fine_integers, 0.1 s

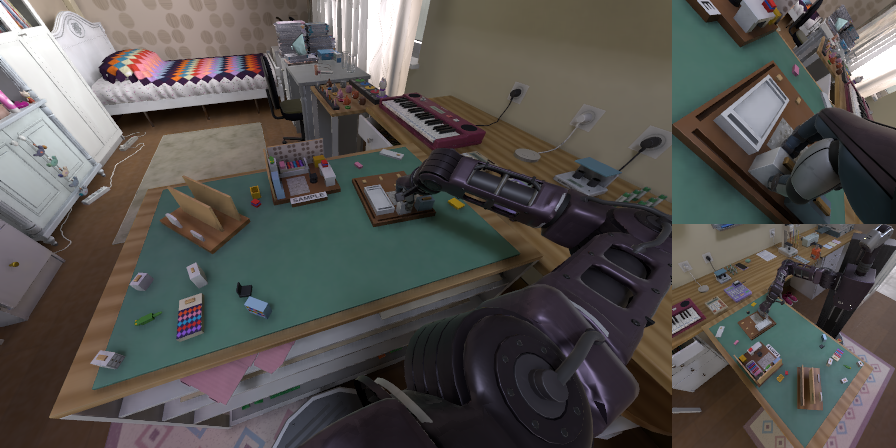R 363 -500 51, -4 -14 -99, 92 -40 2, 14, tips 10 26 104, 16 52 104, 6 53 105, -9 36 47, -18 35 43. Base. Head -38 46. Camera 112 -71 463, 55 -42 -73, -62 -79 -1
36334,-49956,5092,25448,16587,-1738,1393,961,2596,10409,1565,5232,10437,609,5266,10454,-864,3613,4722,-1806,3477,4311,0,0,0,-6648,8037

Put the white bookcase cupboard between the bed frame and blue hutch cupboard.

36145,-49962,4201,25522,16653,-1797,11,1757,6384,8315,1690,3421,9728,373,3422,9516,-872,3624,4681,-1794,3520,4297,2,4,-2,-6646,8037
